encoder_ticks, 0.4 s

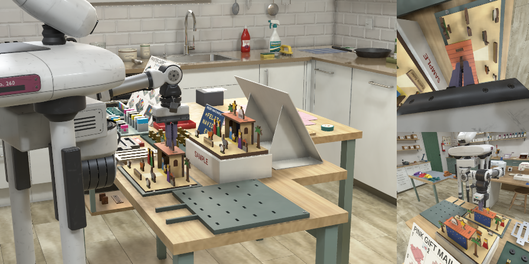R joints -83 102 79 94 77 100 90, 670 295 975, 0 0 -100, -97 24 0, 5. Torso joints 570. Base. Camera -355 -1253 1483, 57 78 -25, 81 -59 -1
1105,3206,2951,3120,2927,3181,3078,5,570,0,0,2048

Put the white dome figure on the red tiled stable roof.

1104,3205,2951,3123,2928,3179,3076,20,570,0,0,2048
